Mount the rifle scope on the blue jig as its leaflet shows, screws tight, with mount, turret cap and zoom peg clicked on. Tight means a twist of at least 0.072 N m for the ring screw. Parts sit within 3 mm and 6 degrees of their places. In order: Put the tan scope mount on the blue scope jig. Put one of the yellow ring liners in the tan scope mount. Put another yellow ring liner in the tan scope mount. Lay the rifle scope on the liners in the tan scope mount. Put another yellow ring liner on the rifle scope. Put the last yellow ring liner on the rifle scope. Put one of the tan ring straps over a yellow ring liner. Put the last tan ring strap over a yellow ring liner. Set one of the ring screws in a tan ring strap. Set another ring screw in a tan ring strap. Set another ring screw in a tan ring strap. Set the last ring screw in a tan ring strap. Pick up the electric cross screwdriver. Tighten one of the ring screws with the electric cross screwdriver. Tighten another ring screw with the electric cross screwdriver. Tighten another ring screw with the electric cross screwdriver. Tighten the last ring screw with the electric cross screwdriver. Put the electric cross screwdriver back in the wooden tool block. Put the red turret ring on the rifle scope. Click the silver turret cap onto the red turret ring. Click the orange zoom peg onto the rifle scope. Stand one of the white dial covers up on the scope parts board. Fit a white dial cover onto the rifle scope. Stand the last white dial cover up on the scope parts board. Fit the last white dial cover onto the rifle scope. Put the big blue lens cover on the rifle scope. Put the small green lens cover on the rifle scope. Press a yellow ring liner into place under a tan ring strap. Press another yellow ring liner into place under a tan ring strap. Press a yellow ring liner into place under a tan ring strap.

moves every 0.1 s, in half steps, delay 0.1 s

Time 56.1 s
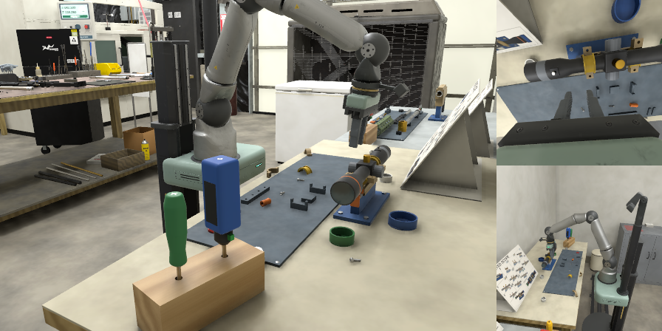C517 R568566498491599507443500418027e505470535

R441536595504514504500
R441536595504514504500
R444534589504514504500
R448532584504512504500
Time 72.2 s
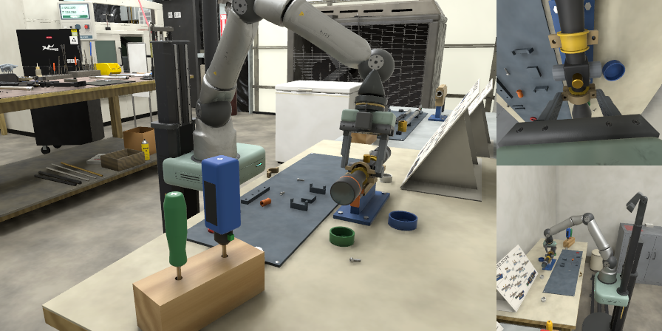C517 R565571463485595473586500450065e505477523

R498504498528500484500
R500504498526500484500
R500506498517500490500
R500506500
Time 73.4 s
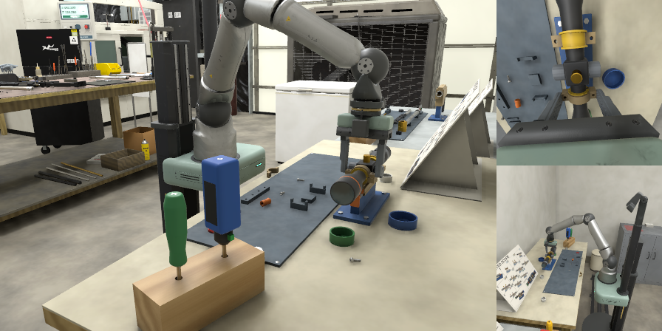C517 R565573462496600492586499450074e500479516

R498500500
R500496500
R500484502
R502470504
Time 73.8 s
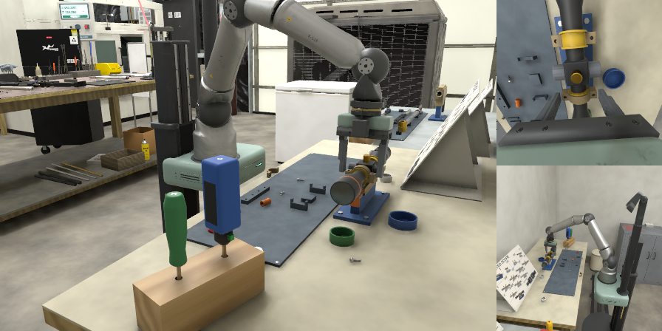C517 R565573462496600492586500450072e500480516

R502458504
R502454502
R500460500
R500462500
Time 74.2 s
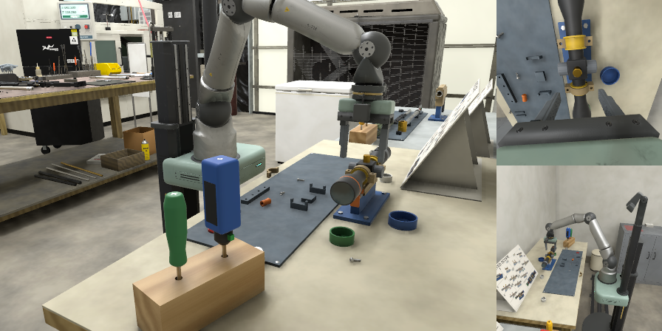C517 R565564463496600492586500450072e499477519

R500454500
R500448500
R500456500
R500470500
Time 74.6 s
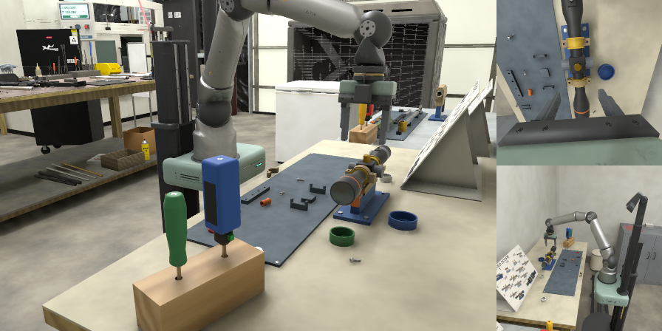C517 R565554463496600492586499450072e498475521

hold
R500498500
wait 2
B500499500
B500494500
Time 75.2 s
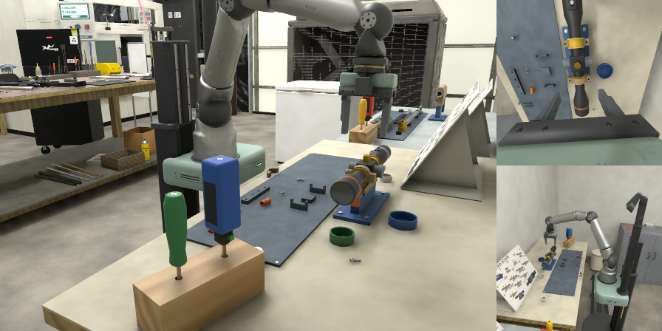C517 R565551463496600492586500450072e497475522

B500486500
B500477500
B500468500
B500461500
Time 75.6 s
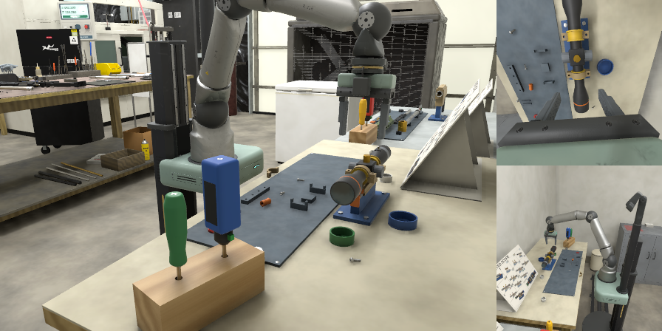C517 R562551458496600492586500450072e495475517

B500454500
B500448500
B500443500
B500439500
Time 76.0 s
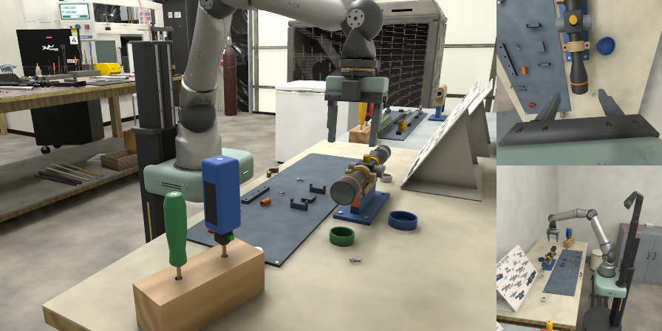C517 R552551441496600492586500450072e485475500

B500435500
B499432500
B499431500
B500431501
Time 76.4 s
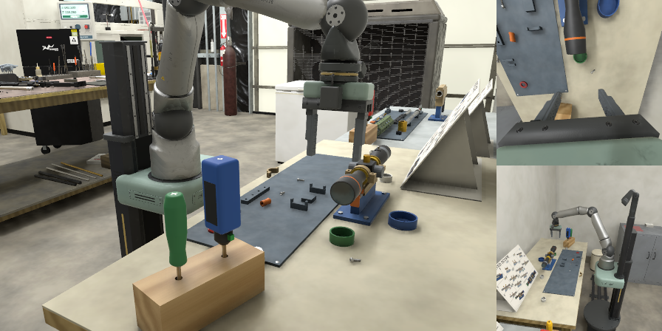C517 R540551420496600492586500450072e470475476

B500431501
B500433500
B500436500
B500439500
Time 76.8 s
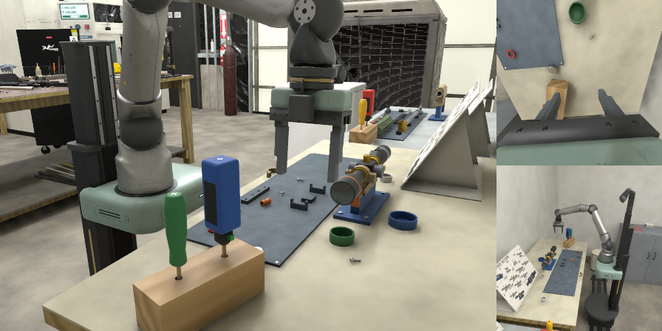C517 R522551390496600492586500450072e455475449

B500444500
B500449500
B500455500
B499463500
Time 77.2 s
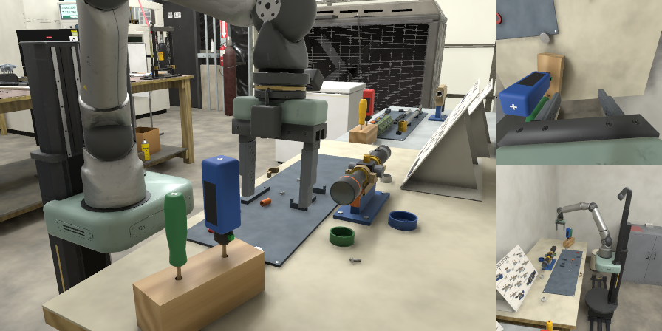C517 R510551369496600492586500450072e442475428

B499471500
B501478500
B501486500
hold
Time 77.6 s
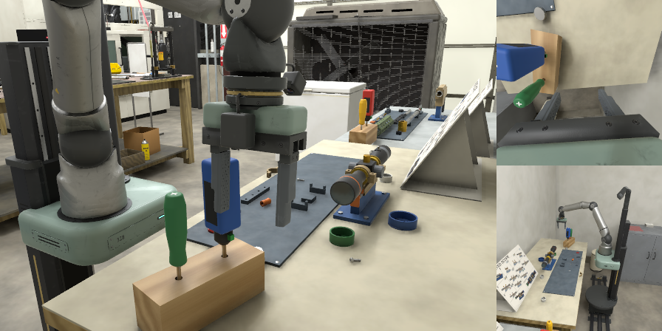C517 R503551357496600492586500450072e435475416

hold
hold
hold
hold
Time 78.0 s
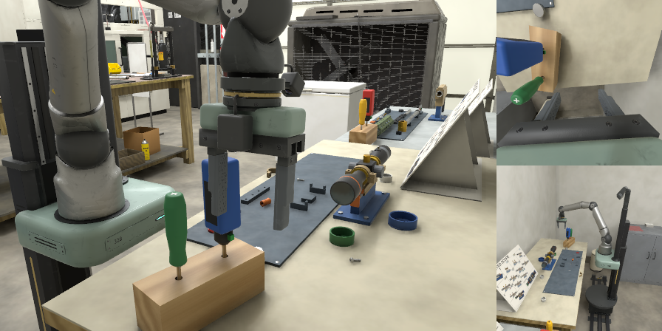C517 R502551356496600492586500450072e435475415

hold
R501486514498496498500
R501470530498492496500
R503446555497488494500
R505434573495482491500
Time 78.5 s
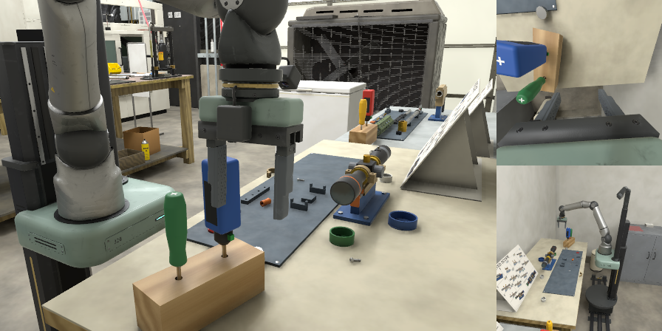C517 R502548359498600491588498452072e433472418

R506438593493476487500
R505454605491474487500
R508478615489472487500
R507498621487470485500
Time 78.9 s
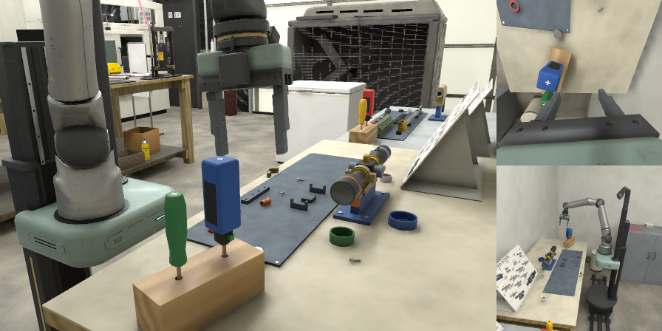C517 R504536378508599485594488468072e425463436

R507518621487470485500
R505530619487470487500
R507538617485470489500
R505542617483472488500
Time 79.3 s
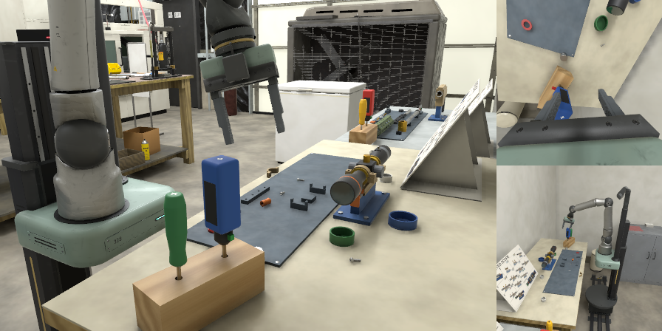C517 R506538405523595479597475492072e418458462

R505542617483474488500
R505542617483474488503e467512577
R505544617481472490500e469514572
R506540609483474490500e472510548
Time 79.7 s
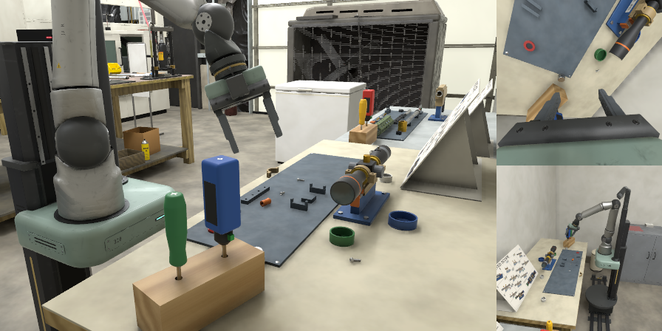C517 R507548431536589472593467516075e411459482

R504524567491484493500e479502506
R500508522e488496477
Re495494465
Re497494466
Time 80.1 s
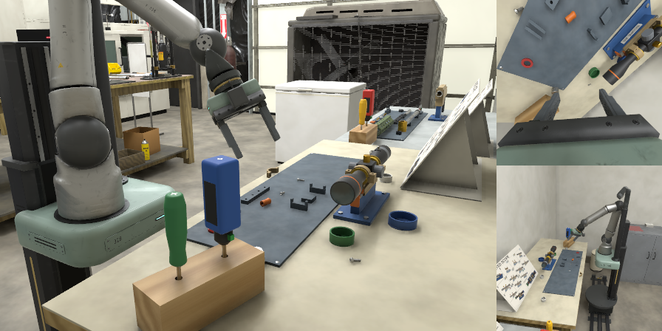C517 R508553446544585469589465530075e406460486

Re499494470
Re499494472
Re498496474
Re498498474
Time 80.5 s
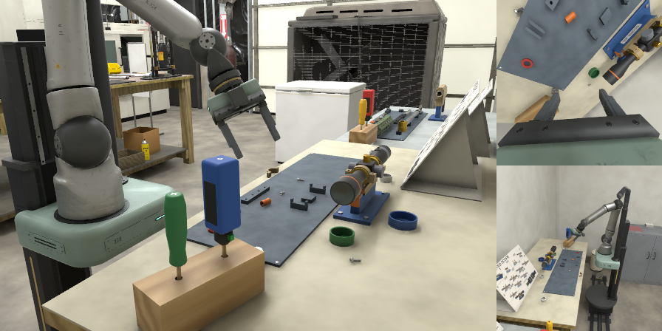C517 R508553446544585470589465530075e405459479

Re500498476
Re500498478
Re500498478
Re500498480
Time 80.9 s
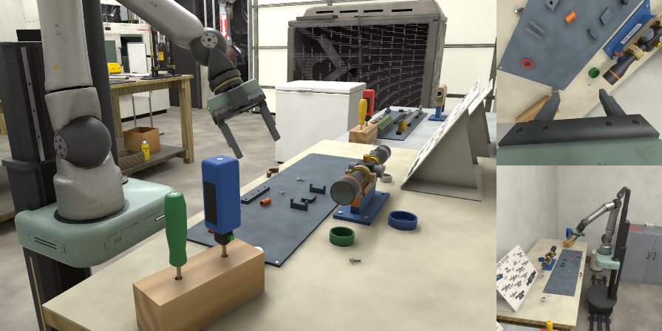C517 R508553446543585470589465530075e405458474

Re500498480
hold
Re500500482
hold
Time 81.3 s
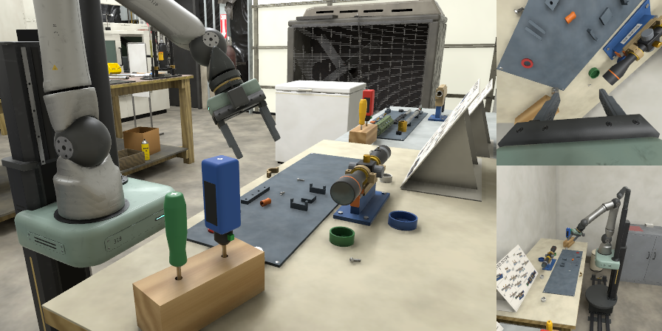C517 R508553446544585470589465530075e404458470

Re502500480
hold
Re502500480
hold
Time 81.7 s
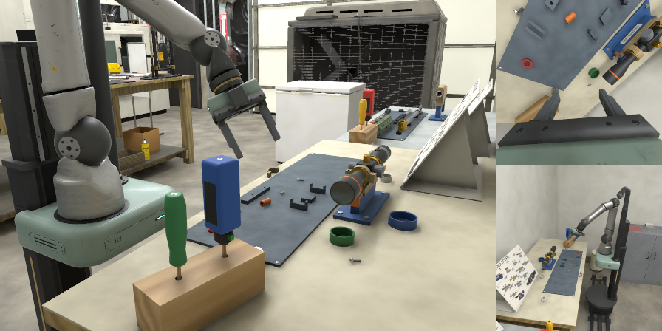C517 R508553446544585470589465530075e404458466

R501510528494494497500e505500488
R503528575484484495500
R506540609479478492500
R505542617477478492500
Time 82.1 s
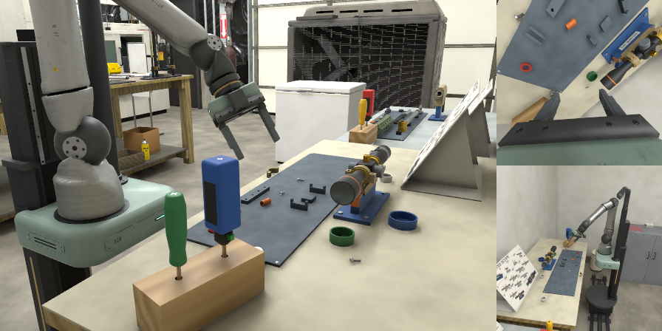C517 R508556453547582468586465537075e406457464

R505542617477476492500
R505542619475476492500
R505542619475478492500
R507542617475480492500
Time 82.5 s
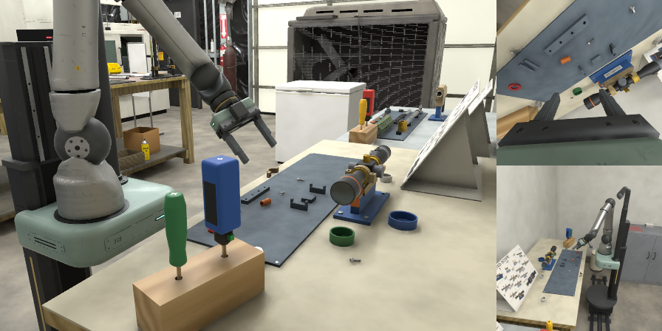C517 R510566479558572462576470558075e422458469

R505542617475480492500
R505542619473480491500
R505542617470482493500e586558594
R505542617470482493500
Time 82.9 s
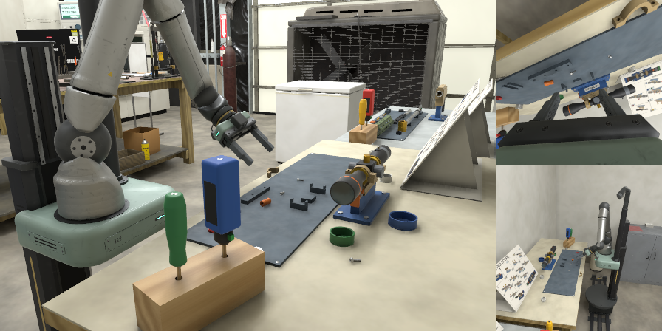C517 R511575505568560458564479574075e445466483

R504540615470482493500
R504538611472484493500
R504532593476488496500
R500522562484492497500
